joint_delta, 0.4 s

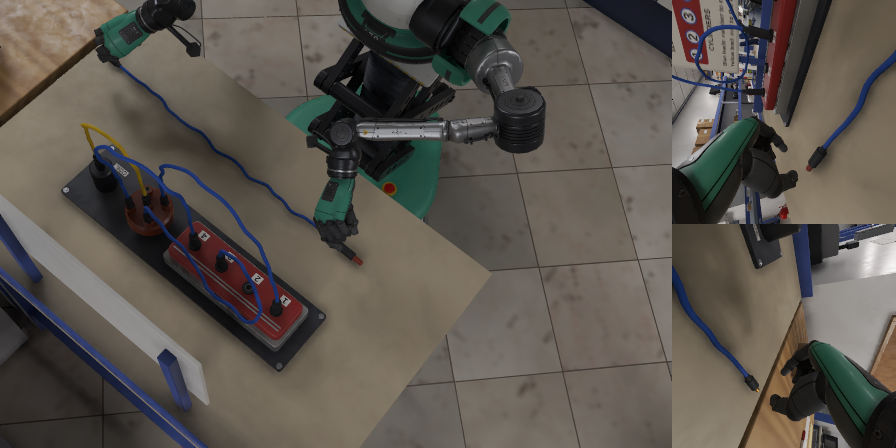R joints 140 72 -122 115 48 -83 33, 553 -419 69, -2 -65 -76, 100 -3 0, 19, tips 15 23 125, 15 71 125, 6 43 74, -10 40 66, -21 39 60. L joints 142 43 -125 112 60 -85 52, 576 255 72, 3 64 -76, -100 5 -1, 19, tips 15 -23 124, 15 -70 126, 7 -44 74, -10 -40 66, -21 -39 60. Torso joints 154. Base. Camera 1178 515 1559, -38 -18 -91, -61 78 10

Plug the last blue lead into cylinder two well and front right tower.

R466508486508469519526495t500502500i500498500m500500499r499500500l501500500 L442503505505457496533496t500499500i500502500m500500501r499500500l501500500 B500500500
